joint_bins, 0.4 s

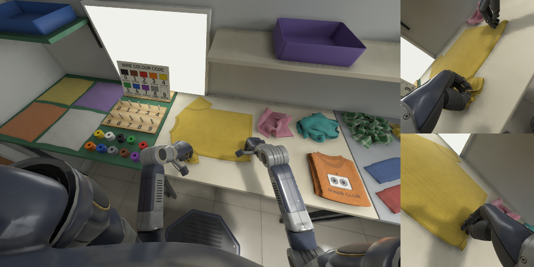R joints 68 15 -85 103 7 -66 12, 472 -147 775, 3 0 -100, 99 17 3, 0, tips 13 62 117, 22 49 125, 3 47 125, -12 47 122, -27 49 109. L joints 54 -20 -44 116 11 -71 -42, 384 139 776, 3 -1 -100, -90 43 -3, 0, tips 17 -52 118, 25 -60 126, 4 -54 124, -12 -51 122, -27 -53 109. Torso joints 560. Base. Head 11 55. Camera 102 14 1411, 56 11 -82, 20 -98 0

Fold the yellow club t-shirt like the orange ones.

125 136 131 130 142 125 119 0 124 96 146 130 149 137 126 142 133 127 137 129 127 135 129 128 128 128 128 128 128 128 0 128 128 128 128 128 128 128 128 128 128 128 128 128 128 128 128 128 128 128 128 128
